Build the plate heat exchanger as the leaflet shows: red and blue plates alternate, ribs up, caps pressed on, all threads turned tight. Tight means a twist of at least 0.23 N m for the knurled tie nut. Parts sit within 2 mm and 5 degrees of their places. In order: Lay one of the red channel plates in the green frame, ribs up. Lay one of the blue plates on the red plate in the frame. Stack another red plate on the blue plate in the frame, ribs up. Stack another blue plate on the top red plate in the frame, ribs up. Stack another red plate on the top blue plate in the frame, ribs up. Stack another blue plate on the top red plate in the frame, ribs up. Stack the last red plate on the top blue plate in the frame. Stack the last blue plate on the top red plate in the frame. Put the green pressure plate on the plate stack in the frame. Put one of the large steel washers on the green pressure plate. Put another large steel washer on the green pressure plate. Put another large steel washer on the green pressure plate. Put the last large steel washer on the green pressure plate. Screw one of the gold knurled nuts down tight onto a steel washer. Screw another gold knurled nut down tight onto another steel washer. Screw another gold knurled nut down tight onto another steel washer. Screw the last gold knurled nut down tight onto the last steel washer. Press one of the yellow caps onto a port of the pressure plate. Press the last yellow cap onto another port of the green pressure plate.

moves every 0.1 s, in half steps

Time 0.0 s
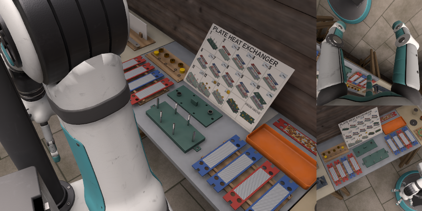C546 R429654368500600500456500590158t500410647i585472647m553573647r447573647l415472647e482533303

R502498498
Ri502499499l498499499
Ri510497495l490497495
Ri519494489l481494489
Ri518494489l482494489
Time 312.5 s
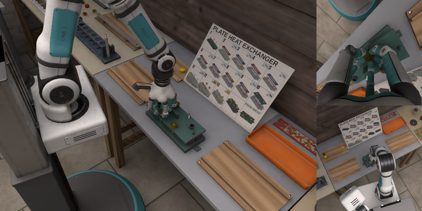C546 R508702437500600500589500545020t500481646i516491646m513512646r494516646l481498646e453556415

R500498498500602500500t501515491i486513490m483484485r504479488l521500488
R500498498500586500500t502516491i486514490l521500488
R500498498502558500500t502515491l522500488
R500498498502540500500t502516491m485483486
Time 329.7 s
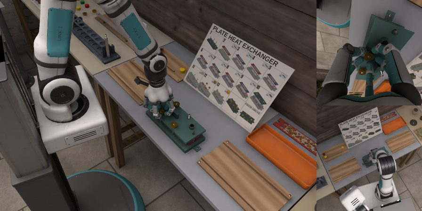C546 R508702437512599501599488512032t500476646i523492647m515520647r486520646l477493646e449555414

R498500498488396498500
R500500498486396498500
R500498498486398498500
R500498500488398500500
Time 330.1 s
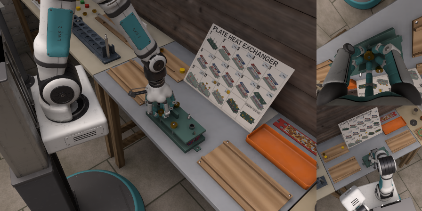C546 R508702437512599501560491579033t500475647i524492647m515520647r486520646l477492646e449555414

R500500498488396500500
R498500498486396498500
R498498498486398498500
R500498498488398498500
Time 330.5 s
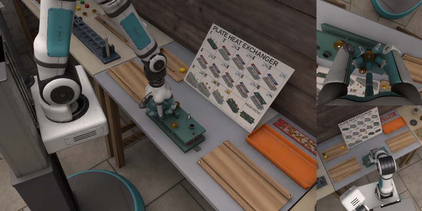C546 R508702437512599501486501599033t500475647i524492647m515520647r486520646l477492646e449555414

R500498498488396500500
R498500498488396500500
R500500500488398498500
R498500498488398498500
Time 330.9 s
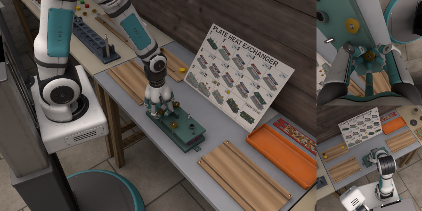C546 R508702437512599501420509560033t500475647i524492647m515520647r486520646l477492646e449555414

R498498498486396498500
R500498498486396498500
R500500498488404498500t500503500i498501500m499498500r501499500l501501500
R498504498492428499500t500506500i495502500m497496500r502496500l504502500
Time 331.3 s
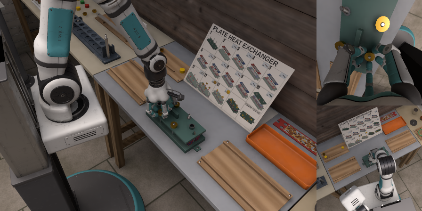C546 R508702437512599501401513496033t500476647i523492647m515520647r486520646l477492646e449555414

R498508498496456499500m497496500
R500506498498480500500t500506500i495502500m497496500r503496500l504501500
Rt500501500i500501500m497495500r503496500l505501500
Rm500499499
Rt500505498i494502497m496495497r503496498l505501498
